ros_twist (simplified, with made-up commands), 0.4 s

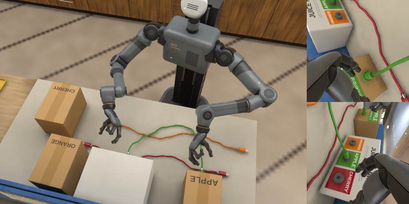R 720 -157 141, 85 -9 -53, 14 99 6, 73, tips 17 2 123, 28 91 125, 6 91 125, -13 40 66. L 607 316 128, 39 72 -57, -75 61 25, 61, tips 17 -8 123, 27 -86 125, 6 -85 125, -13 -40 67. Base. Camera 1124 301 1359, -48 -24 -84, -45 89 0

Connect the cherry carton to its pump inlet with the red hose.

right_twist: {linear: {x: 0.004, y: -0.108, z: -0.050}, angular: {x: 0.25, y: -0.02, z: -0.58}}
right_gripper: {position: 0.073}
right_thumb: {thumb_x: 0.000, thumb_y: 0.000, thumb_z: 0.000}
right_index: {index_x: 0.000, index_y: 0.000, index_z: 0.000}
right_middle: {middle_x: 0.000, middle_y: 0.000, middle_z: 0.000}
right_ring: {ring_x: 0.000, ring_y: 0.000, ring_z: 0.000}
left_twist: {linear: {x: -0.032, y: 0.025, z: 0.007}, angular: {x: -0.15, y: -0.31, z: 0.61}}
left_gripper: {position: 0.060}
left_thumb: {thumb_x: 0.000, thumb_y: 0.000, thumb_z: 0.000}
left_index: {index_x: 0.000, index_y: 0.000, index_z: 0.000}
left_middle: {middle_x: 0.000, middle_y: 0.000, middle_z: 0.000}
left_ring: {ring_x: 0.000, ring_y: 0.000, ring_z: 0.000}
cmd_vel: {linear: {x: 0.000, y: 0.000}, angular: {z: 0.000}}
